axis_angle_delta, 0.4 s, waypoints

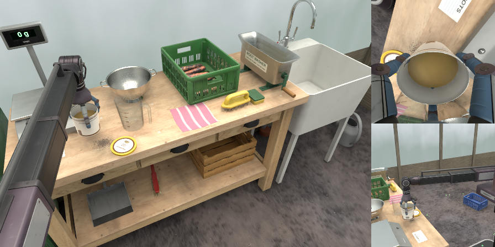R 265 844 1017, -5 3 -100, -1 100 3, 99, tips 0 -58 147, 51 28 147, -49 26 147. Camera 315 -136 1720, 29 70 -65, 91 -41 -3

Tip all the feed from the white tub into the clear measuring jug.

position: 3.3 5.4 1.0; rotation: 0.48 0.88 0.00 14.0; gripper: 8.4; thumb: 0.0 0.8 0.1; index: -1.8 -0.8 -0.1; middle: 1.8 -0.7 -0.2
